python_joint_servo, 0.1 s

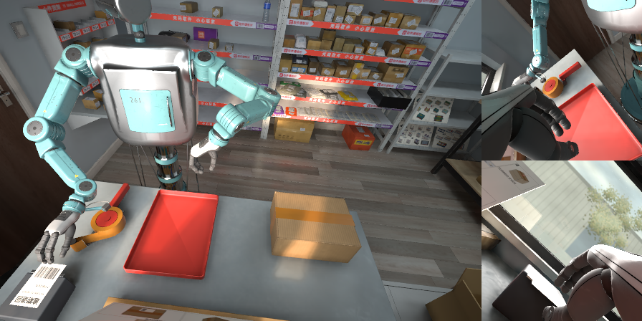R joints 48 27 -84 70 -40 -58 115, 630 -212 90, 69 -13 -71, 70 -13 71, 32, tips 15 23 124, 21 70 125, 4 71 126. L joints 66 57 -57 101 101 -83 -50, 422 248 261, 0 12 -99, 0 99 12, 20, tips 15 -29 124, 21 -64 125, 4 -64 126. Torso joints 460. Base. Camera 995 284 797, -75 11 -66, 9 99 6
right.servo_j([0.843, 0.479, -1.458, 1.225, -0.696, -1.021, 2.005])
right.gripper.move(0.032)
right.move_thumb(0.015, 0.023, 0.124)
right.move_index(0.021, 0.070, 0.125)
right.move_middle(0.004, 0.071, 0.126)
left.servo_j([1.150, 0.989, -1.000, 1.766, 1.763, -1.447, -0.867])
left.gripper.move(0.020)
left.move_thumb(0.015, -0.029, 0.124)
left.move_index(0.021, -0.064, 0.125)
left.move_middle(0.004, -0.064, 0.126)
torso.move(0.460)
base.move(0.000, 0.000, 0.000)

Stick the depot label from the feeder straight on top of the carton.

right.servo_j([0.849, 0.467, -1.456, 1.193, -0.698, -1.001, 2.014])
right.move_index(0.021, 0.071, 0.126)
right.move_middle(0.004, 0.071, 0.125)
left.servo_j([1.150, 0.989, -1.000, 1.765, 1.763, -1.447, -0.868])
left.move_thumb(0.015, -0.029, 0.125)
left.move_middle(0.004, -0.064, 0.125)
